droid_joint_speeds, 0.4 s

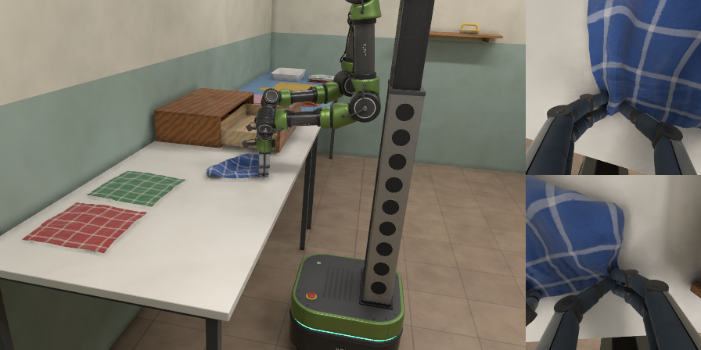R joints -26 -2 88 38 -70 108, 404 11 30, 0 0 -100, 0 -100 0, 0, tips 0 -7 145, 12 6 146, -12 4 146. L joints 1 -15 98 40 -73 98, 377 158 17, 0 0 -100, 31 -95 0, 15, tips 0 17 145, 12 -16 146, -12 -16 146. Torso joints 751. Base. Camera 23 1727 642, 20 -91 -37, -97 -23 3

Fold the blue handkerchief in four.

[0.00, 0.00, 0.00, 0.00, 0.00, 0.00, 1.00, 0.000, 0.000, 0.000, 0.000, 0.000, 0.000, 0.000, 0.000, 0.000, -0.04, 0.01, -0.01, 0.00, 0.03, 0.03, 0.98, 0.000, -0.014, -0.001, 0.000, 0.014, -0.001, 0.000, 0.014, -0.001, 0.000, 0.000, 0.000, 0.000]
